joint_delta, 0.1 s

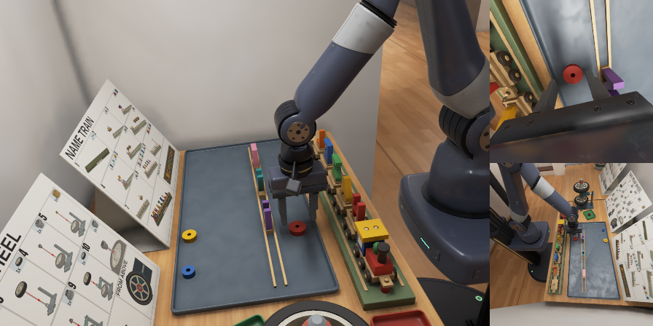R joints 1 32 110 -1 39 87, 414 -5 45, 0 -1 -100, 100 6 0, 52. Torso joints 448. Base. Camera 518 661 601, -1 -85 -52, -99 7 -10

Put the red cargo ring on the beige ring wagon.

R498508500504489499500 B500500500
